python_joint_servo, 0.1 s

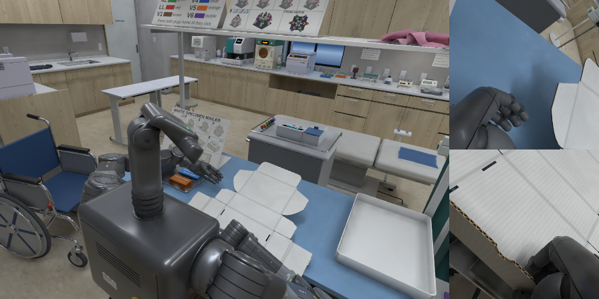R joints 42 31 -71 131 13 -99 72, 350 -56 -4, 1 0 -100, 100 10 1, 0, tips 15 37 123, 20 50 125, 3 48 123, -12 45 119, -28 49 110. L joints 68 53 -75 70 137 -46 31, 580 222 110, -13 -96 -24, -88 0 47, 50, tips 15 -15 125, 21 -79 125, 4 -79 125, -13 -80 121, -28 -82 109. Torso joints 307. Base. Camera -287 -373 788, 75 48 -45, 56 -83 4
right.servo_j([0.736, 0.532, -1.244, 2.284, 0.236, -1.725, 1.260])
right.gripper.move(0.000)
right.move_thumb(0.015, 0.037, 0.123)
right.move_index(0.020, 0.050, 0.125)
right.move_middle(0.003, 0.048, 0.123)
right.move_ring(-0.012, 0.045, 0.119)
right.move_little(-0.028, 0.049, 0.110)
left.servo_j([1.187, 0.933, -1.316, 1.227, 2.396, -0.806, 0.540])
left.gripper.move(0.050)
left.move_thumb(0.015, -0.015, 0.125)
left.move_index(0.021, -0.079, 0.125)
left.move_middle(0.004, -0.079, 0.125)
left.move_ring(-0.013, -0.080, 0.121)
left.move_little(-0.028, -0.082, 0.109)
torso.move(0.307)
base.move(0.000, 0.000, 0.000)

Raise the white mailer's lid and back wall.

right.servo_j([0.736, 0.531, -1.245, 2.277, 0.243, -1.726, 1.258])
right.move_thumb(0.017, 0.067, 0.108)
right.move_index(0.019, 0.032, 0.116)
right.move_middle(0.005, 0.039, 0.117)
right.move_ring(-0.012, 0.044, 0.119)
left.servo_j([1.191, 0.932, -1.317, 1.226, 2.394, -0.808, 0.543])
left.move_thumb(0.015, -0.014, 0.125)
left.move_index(0.021, -0.080, 0.125)
